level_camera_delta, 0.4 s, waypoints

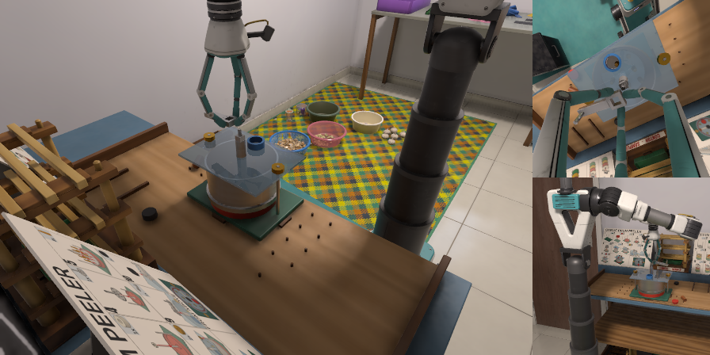R -76 330 640, -1 100 1, -17 0 -99, 22, tips 0 -22 198, 9 4 196, -18 10 199. Base. Camera 567, -1 60 80, 100 2 0

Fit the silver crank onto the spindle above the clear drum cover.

R518510494506488511485t499518495i500500500m518478490 B500500500
